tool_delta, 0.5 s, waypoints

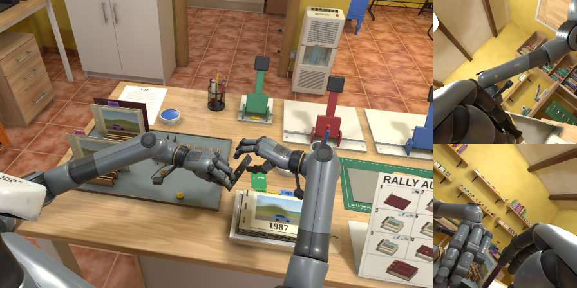R 98 649 676, -62 71 35, -62 -71 34, 36, tips 16 20 123, 26 73 125, 6 73 124, -13 40 66. L 48 694 633, 76 62 -17, -54 76 37, 0, tips 16 -41 123, 24 -54 125, 6 -54 124, -14 -43 57. Base. Camera 870, 2 65 76, 100 -3 0

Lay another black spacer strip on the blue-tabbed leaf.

R502475516493496499499t500500500i500500500m500500500r500500499 L500500500t506470485i499518491m500514492r500500500
